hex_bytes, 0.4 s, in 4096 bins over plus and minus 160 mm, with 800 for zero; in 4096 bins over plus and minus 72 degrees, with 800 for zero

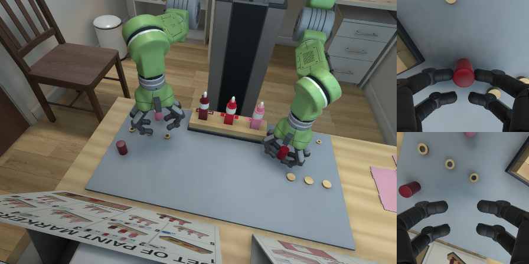R -89 479 428, 2 100 -2, 95 -1 31, 37, tips 19 -26 131, 18 26 131, -18 26 130, -18 -26 131. L 271 556 394, 0 100 0, 77 0 -63, 23, tips 18 20 131, 18 -19 130, -18 -15 130, -18 16 130. Base. Camera 1326, 3 76 65, 100 -4 0

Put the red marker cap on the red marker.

7F836B9747F8826890B578008008008008008008008008008008008007FD7FC7FF800800800D7B800800800800800800800800800800800800800800800
